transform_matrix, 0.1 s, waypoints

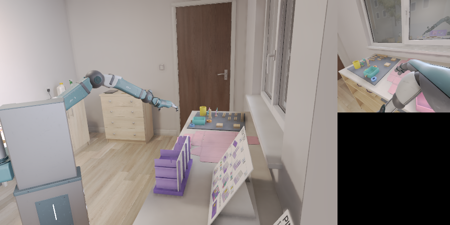R 301 -767 228, 63 -36 -69, -47 -88 2, 96, tips 15 -16 121, 21 110 122, 4 110 123. Base. Camera -1192 -153 669, 89 -37 -28, -40 -92 -5
matrix: 0.618 -0.474 0.627 0.301 -0.313 -0.880 -0.357 -0.767 0.722 0.024 -0.692 0.228; gripper: 0.096; thumb: 0.015 -0.016 0.121; index: 0.021 0.110 0.122; middle: 0.004 0.110 0.123
base: 0.000 0.000 0.000

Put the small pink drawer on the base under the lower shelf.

matrix: 0.617 -0.477 0.626 0.301 -0.314 -0.879 -0.360 -0.768 0.722 0.025 -0.692 0.227; thumb: 0.015 -0.017 0.121; index: 0.021 0.109 0.122
base: -0.075 -0.002 0.062
